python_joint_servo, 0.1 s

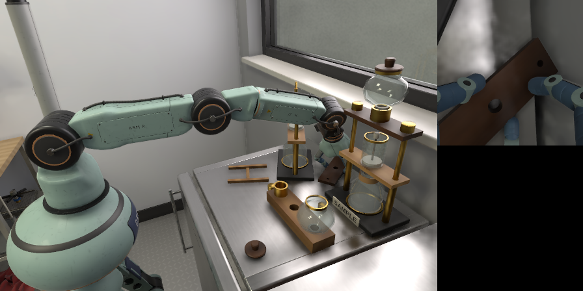R joints 8 78 25 19 53 16, 795 -49 23, 38 20 -90, 80 -56 21, 55, tips 0 -38 146, 27 15 144, -31 20 146. Torso joints 314. Base. Camera 197 -715 589, 23 85 -48, 94 -32 -11
arm.servo_j([0.138, 1.368, 0.433, 0.334, 0.917, 0.278])
arm.gripper.move(0.055)
arm.move_thumb(0.000, -0.038, 0.146)
arm.move_index(0.027, 0.015, 0.144)
arm.move_middle(-0.031, 0.020, 0.146)
torso.move(0.314)
base.move(0.000, 0.000, 0.000)

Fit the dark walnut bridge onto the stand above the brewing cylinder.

arm.servo_j([0.138, 1.373, 0.429, 0.333, 0.915, 0.279])
arm.gripper.move(0.037)
arm.move_thumb(0.000, -0.030, 0.145)
arm.move_index(0.023, 0.013, 0.144)
arm.move_middle(-0.023, 0.011, 0.144)
